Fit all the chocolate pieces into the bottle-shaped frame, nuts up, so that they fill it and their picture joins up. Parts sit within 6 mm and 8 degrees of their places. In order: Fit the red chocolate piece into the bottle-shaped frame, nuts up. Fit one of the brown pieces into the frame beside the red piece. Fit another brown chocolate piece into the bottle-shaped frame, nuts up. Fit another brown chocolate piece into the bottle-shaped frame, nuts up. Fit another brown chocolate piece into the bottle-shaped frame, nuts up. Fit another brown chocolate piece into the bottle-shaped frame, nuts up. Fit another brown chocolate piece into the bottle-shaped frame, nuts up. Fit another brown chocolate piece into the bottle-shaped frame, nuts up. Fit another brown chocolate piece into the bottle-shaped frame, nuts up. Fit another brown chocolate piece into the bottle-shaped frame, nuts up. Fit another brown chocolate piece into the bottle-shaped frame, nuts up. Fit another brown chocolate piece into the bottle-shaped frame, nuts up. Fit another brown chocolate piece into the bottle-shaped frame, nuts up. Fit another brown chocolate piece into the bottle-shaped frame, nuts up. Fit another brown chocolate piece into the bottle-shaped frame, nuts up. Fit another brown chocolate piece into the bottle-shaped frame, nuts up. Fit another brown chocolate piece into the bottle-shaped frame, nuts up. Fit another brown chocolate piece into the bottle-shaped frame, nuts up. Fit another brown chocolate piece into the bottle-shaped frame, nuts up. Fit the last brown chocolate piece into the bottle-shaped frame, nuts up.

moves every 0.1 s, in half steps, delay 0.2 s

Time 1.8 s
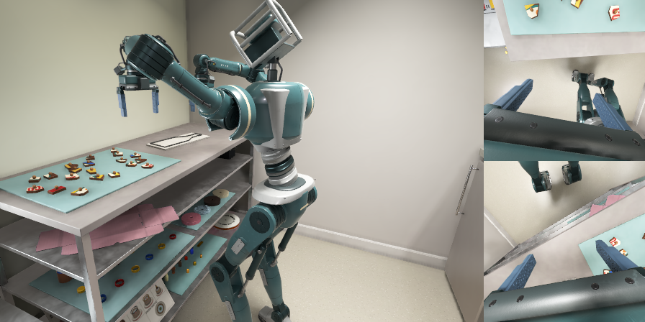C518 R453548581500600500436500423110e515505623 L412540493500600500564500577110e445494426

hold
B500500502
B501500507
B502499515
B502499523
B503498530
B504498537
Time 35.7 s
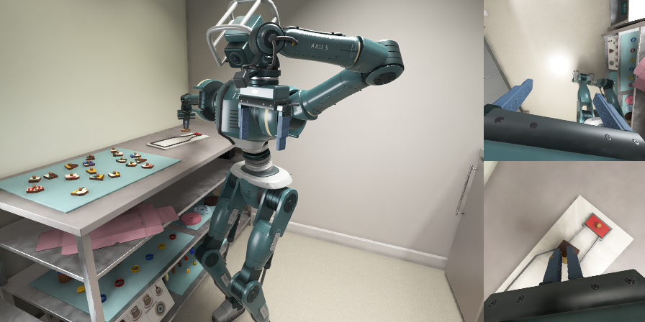C518 R409598712487591538595500531011e472541641 L512540406500600500435500576110e583493428

R522514523500508500500
R510524510
R503530505
R500522502502500500500
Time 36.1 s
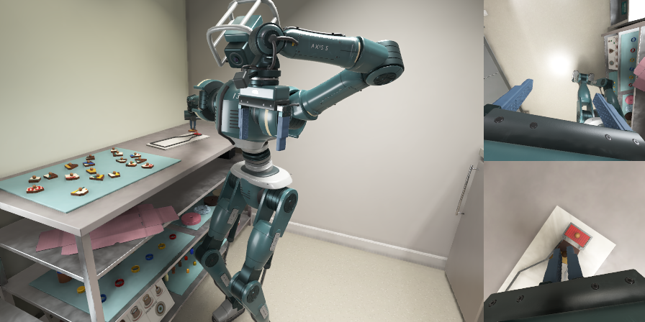C518 R416601718490592539597500524011e471542640 L511540406500600500435500576110e583493428

R498512500
hold
hold
hold
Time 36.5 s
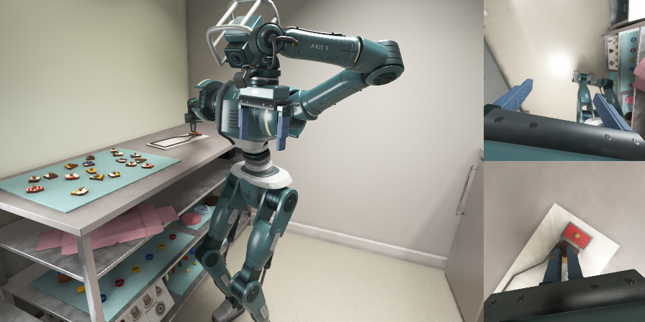C518 R416605718490591539597500524011e470544640 L511540406500600500435500576110e583493428

R498500500500502500500
R496502499498504500500
R496504501498506500500
R498506502
R502508500
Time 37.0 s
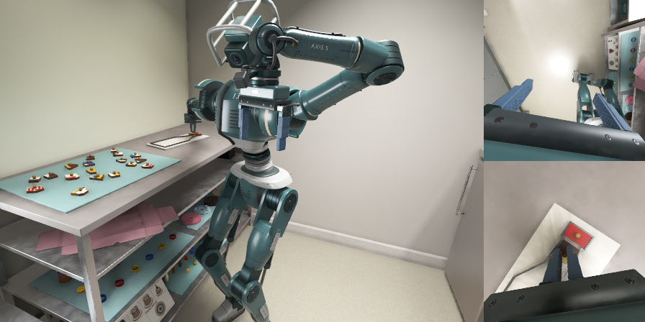C518 R415605718491592539598500522011e469544640 L511540406500600500435500576110e583493428

R502510500
R502510502
R503508505
R503506507
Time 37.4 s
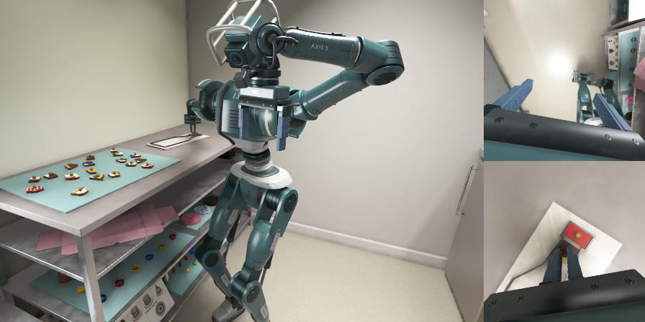C518 R415607719491592539598500521011e468545640 L511540406500600500435500576110e583493428

R503504505
R502502502
hold
hold
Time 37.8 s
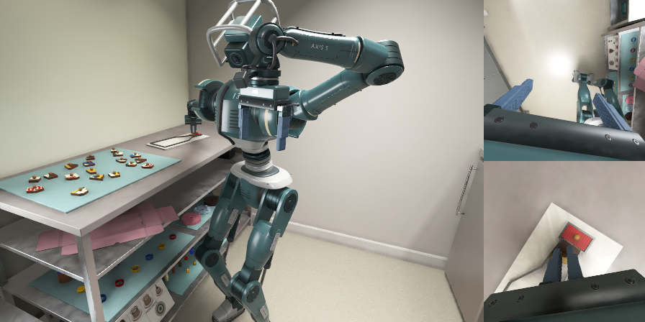C518 R416608720491592539598500521011e467545640 L511540406500600500435500576110e583493428

hold
R500502500
hold
R500502500
R500502500
R500504500
R500500500
hold
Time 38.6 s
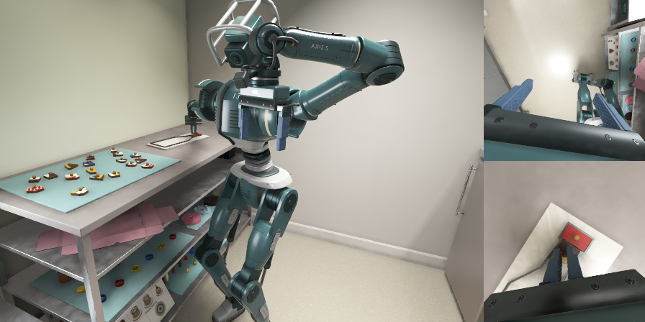C518 R416608720491592539598500521011e467546640 L511540406500600500435500576110e583493428

hold
hold
hold
hold
R500500500500500500511
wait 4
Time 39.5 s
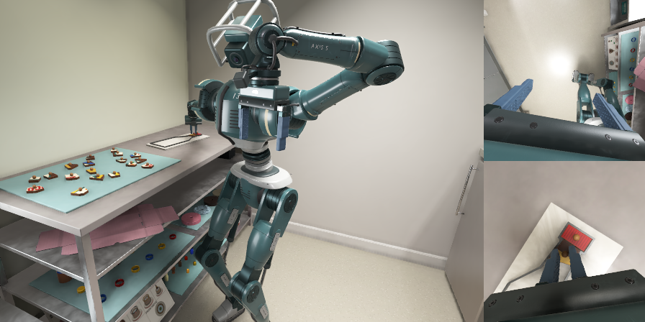C518 R416608720491592539598500521022e467546640 L511540406500600500435500576110e583493428

R500492500
R498482500
R495474495500498500500
R490472490500494500500
R472478474500486500500
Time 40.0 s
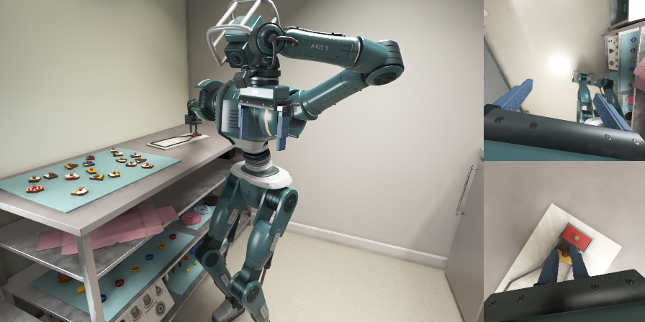C518 R416606719491592539598500521022e468544641 L511540406500600500435500576110e583493428

R451486460500478500500
R427492447500472500500
R412494442500468500500
R412496432500466500500e482504500
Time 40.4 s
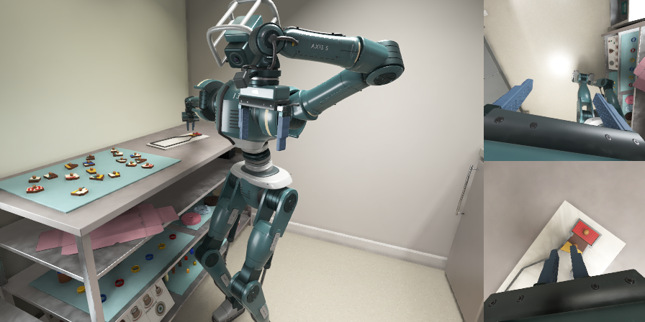C518 R408602713486592538594500533022e469541641 L512540406500600500435500576110e583493428

R420496421500466500500e490506500
R434496410500466500500e502500500
R444496401500468500500e508496500
R451496397498468500500e508496500
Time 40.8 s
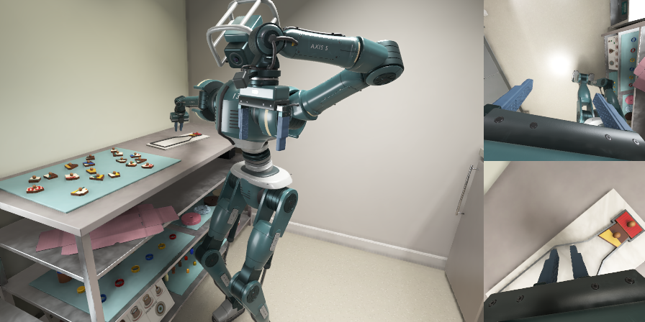C518 R390601698478592534583500555022e467541641 L511540406500600500435500576110e583494428

R456498393498466500500e508494500
R462498393500466500500e508498500
R466498391500466500500e502498500
R473498389498466500500e500500500
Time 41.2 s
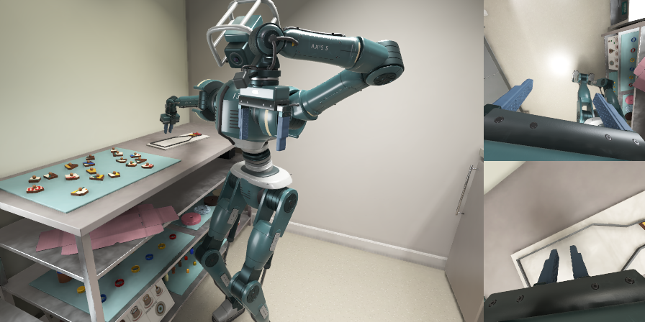C518 R379600675470592527567500574022e468540641 L511540406500600500435500576110e583493428

R478498386498464500500
R482498386498462500500
R486500387500460500500
R488500387500460500500e492502500
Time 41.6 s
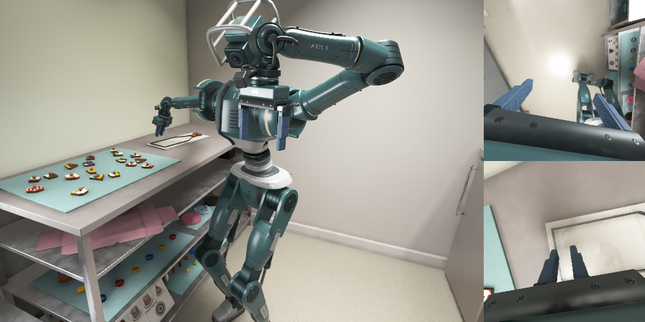C518 R374599652465592519546500589022e468539641 L511540406500600500435500576110e583493428

R487500389498462500500e482504500
R481500390498462500500e471504500
R477500391498460500500e458504498
R470500394498460500500e446502495
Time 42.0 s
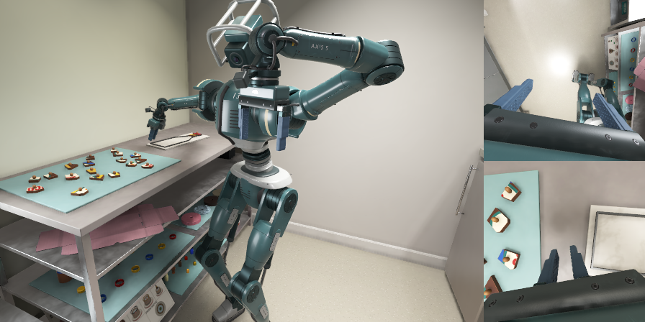C518 R370599628461592508518500598022e463540641 L512540406500600500435500576110e583494428

R466502395498462500500e434498493
R460504392500462500500e425500489
R458504392500460500500
R456502393498460502500
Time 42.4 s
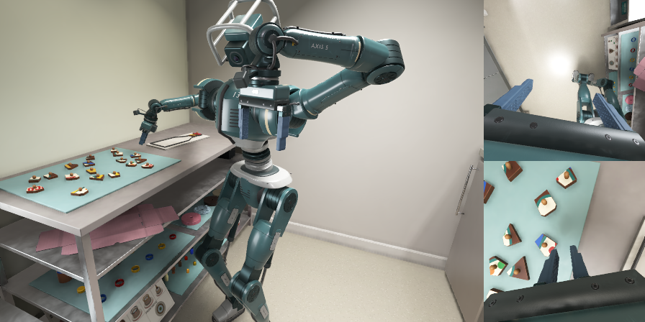C518 R363599605461592496489500599022e450540640 L511540406500600500435500576110e583493428

R455502395498462500500
R455504395500462500500e411494464
R454504395500462500500e411496456
R454504395500462502500
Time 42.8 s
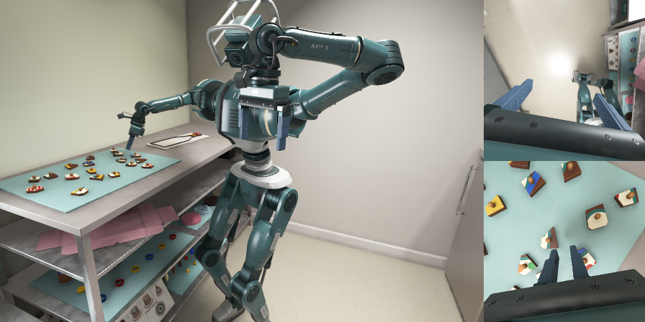C518 R354600582464592484461501592022e431538634 L512540406500600500435500576110e583493428

R455502395498462502500
R455504395498462500500
R455504397500462500500
R459506406500466500500
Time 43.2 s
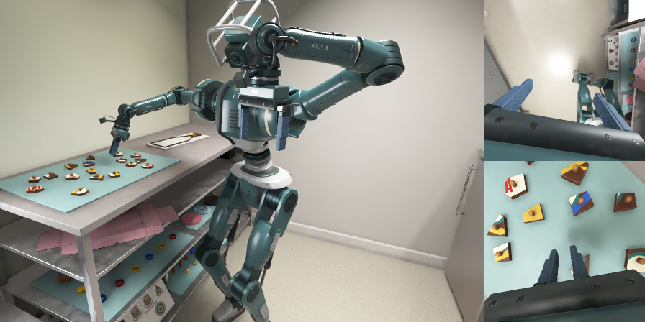C518 R344601560469591474437501578022e412535622 L511540406500600500435500576110e583493428

R467506420500472502500
R476508444498480502500
R484510466498488500500
R493508484500494500500
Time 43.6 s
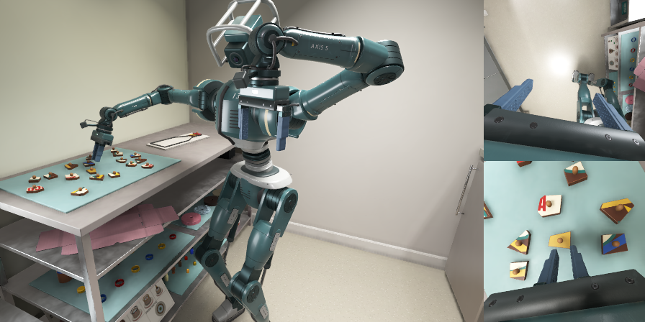C518 R335602541476591468420501561022e400534609 L511540406500600500435500576110e583493428

hold
hold
R500500502
hold
